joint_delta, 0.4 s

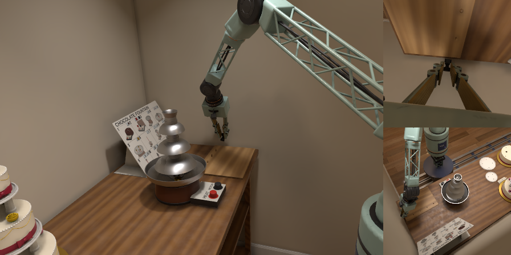R joints 41 55 83 -41 31 86, 712 -739 87, -1 -44 -90, 100 -5 1, 22. Torso joints 103. Camera 286 709 665, 37 -87 -33, -93 -36 -7

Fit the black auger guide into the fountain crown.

R448487519357608765489
